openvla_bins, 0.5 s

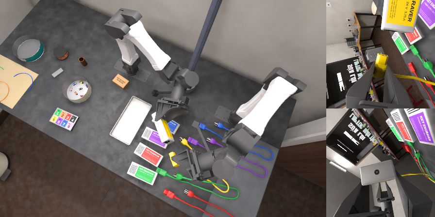R -9 48 802, -29 95 -13, 52 27 81, 59. L 47 179 701, -82 40 41, 54 31 78, 25. Camera 962, 0 -29 -96

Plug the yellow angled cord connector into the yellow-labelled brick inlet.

124 129 115 118 119 141 166 122 117 131 127 116 124 52
